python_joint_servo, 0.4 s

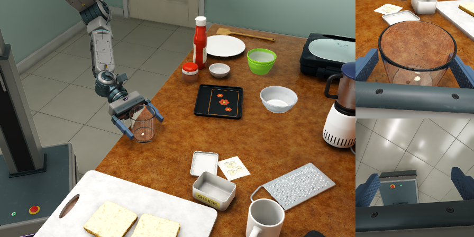R joints 48 0 68 0 -116 0, 724 -239 224, 0 0 -100, 0 -100 0, 110. L joints -17 31 94 -47 -31 -94, 504 547 47, 82 47 -31, 50 -87 0, 110. Torso joints 915. Camera 1413 436 793, -76 18 -62, 24 97 -1
right.servo_j([0.838, 0.000, 1.182, -0.001, -2.018, -0.001])
right.gripper.move(0.110)
left.servo_j([-0.303, 0.542, 1.649, -0.824, -0.546, -1.634])
left.gripper.move(0.110)
torso.move(0.915)

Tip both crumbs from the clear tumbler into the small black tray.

left.servo_j([-0.302, 0.544, 1.648, -0.820, -0.546, -1.636])
left.gripper.move(0.070)
